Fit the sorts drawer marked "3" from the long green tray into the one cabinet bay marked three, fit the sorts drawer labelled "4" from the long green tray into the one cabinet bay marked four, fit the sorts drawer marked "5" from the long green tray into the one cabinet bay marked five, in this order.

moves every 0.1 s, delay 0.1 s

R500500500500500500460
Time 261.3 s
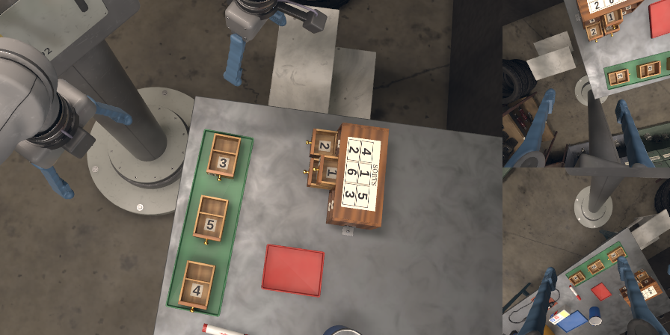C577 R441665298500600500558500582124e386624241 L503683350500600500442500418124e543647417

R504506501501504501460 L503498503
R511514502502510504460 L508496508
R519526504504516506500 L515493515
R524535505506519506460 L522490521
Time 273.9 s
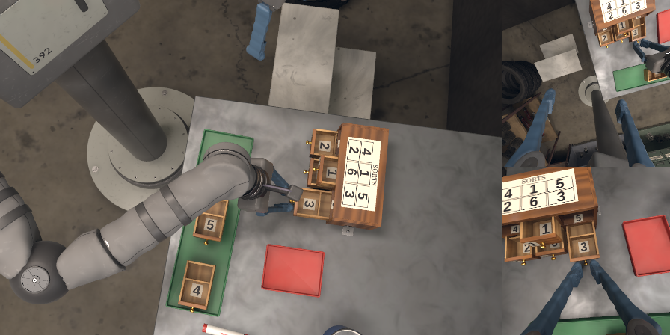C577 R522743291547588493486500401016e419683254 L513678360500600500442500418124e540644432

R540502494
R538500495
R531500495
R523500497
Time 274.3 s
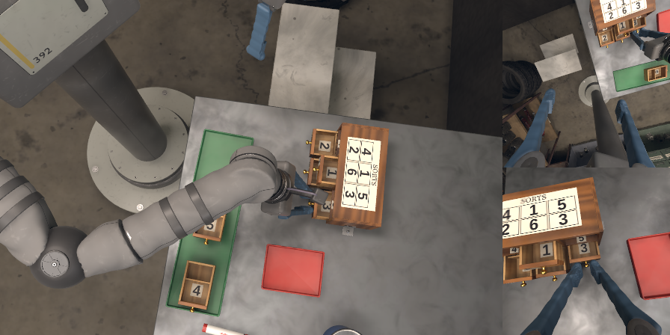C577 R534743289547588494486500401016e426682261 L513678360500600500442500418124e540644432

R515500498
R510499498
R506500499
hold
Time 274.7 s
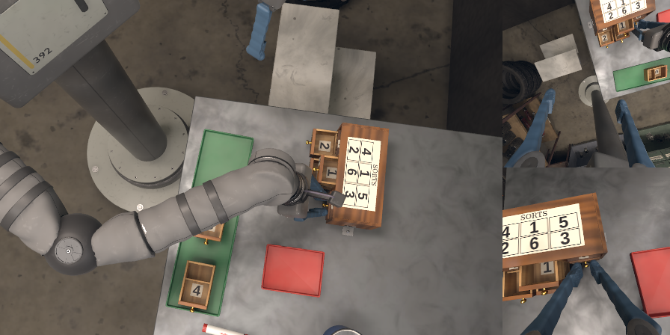C577 R540743288547588493486500401016e431681265 L513678360500600500442500418124e540644432

hold
hold
R495498498500492500500
R489495497500484500500
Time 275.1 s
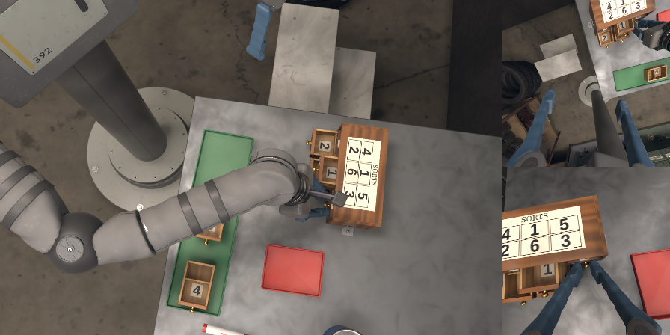C577 R541742289547588493487500401016e431681265 L513678360500600500442500418124e540644432

R481493493500478500500
R476492490500477500500
R471492484500476500500
R468491480501476500500
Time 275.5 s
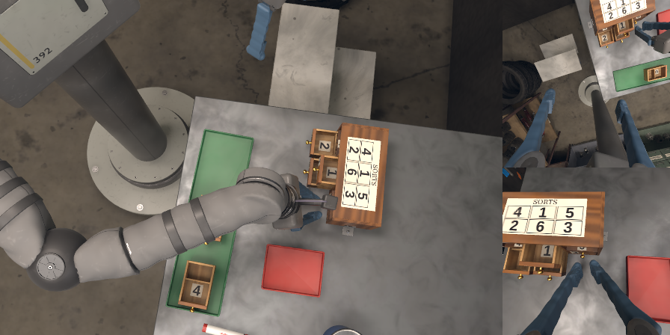C577 R534740286548588505511499401016e425681259 L513678360500600500442500418124e540644432

R464490476501476501500
R462490473501476501540
R460490469501476501540
R457491466501476500540
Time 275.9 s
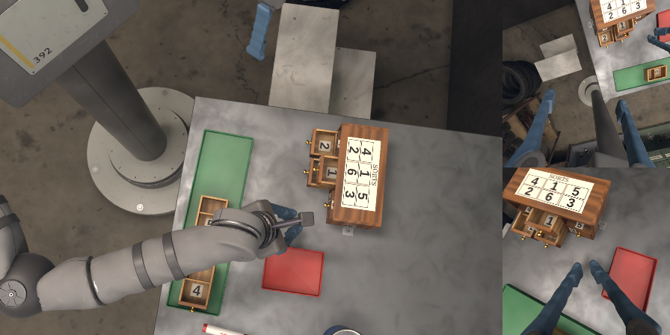C577 R520736276543588520542499409018e410677247 L513678360500600500442500418124e540644432

R456491464501476500540
R454492463500476500535
R454492462500476501500
R453493461500477501500
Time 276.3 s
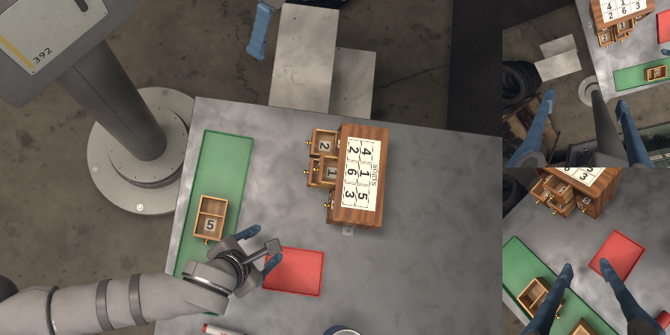C577 R507734265538588530563499423056e400675241 L513678360500600500442500418124e540644432

R454493462501476501500
R454495462501476501500
R456496463500476501500
R457497464500476501500
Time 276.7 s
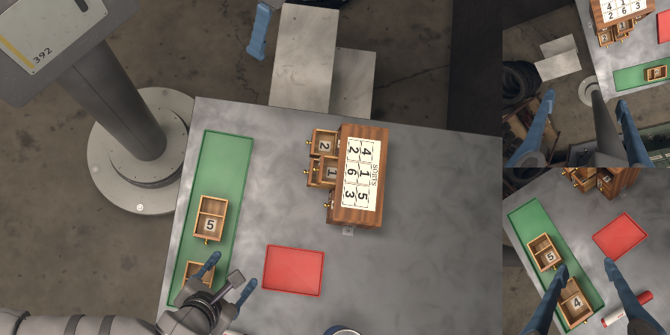C577 R490732252527588539583500444075e391671237 L513678360500600500442500418124e540644432

R459499467500476501500
R463500469500477500500
R468502475500479501500
R475502480500482501500
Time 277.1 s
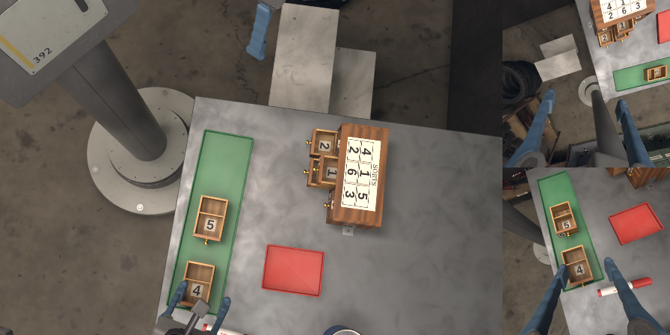C577 R476731240516588545595499469075e387666236 L513678360500600500442500418124e540644432

R485502489500488501500
hold
R498500499
hold
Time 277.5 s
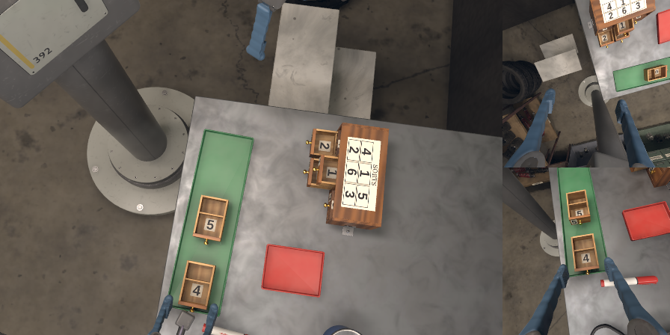C577 R471732236509588547598500481075e388664236 L513678360500600500442500418124e540644432

hold
R500513500
R500524500
R499530500
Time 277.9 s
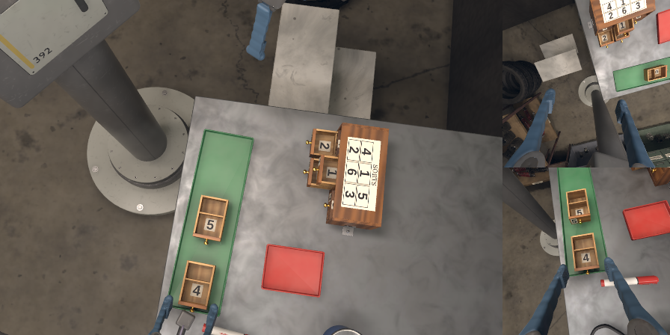C577 R471734236509588547598500482075e389664236 L513678360500600500442500418124e540644432

R500525500
R499516500
hold
R500502500
